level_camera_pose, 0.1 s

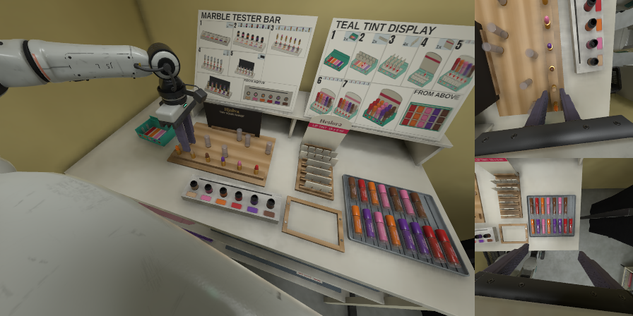R 438 204 86, 0 100 0, 88 0 -47, 128. L -166 395 403, 0 100 0, -26 0 -97, 30. Base. Head 28 49. Camera 1336, 0 76 65, 100 0 0
R610551271500600500588500453128 L459599351500600500474500403030 B500500500 E500500

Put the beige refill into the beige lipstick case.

L459600351500600500474500403030
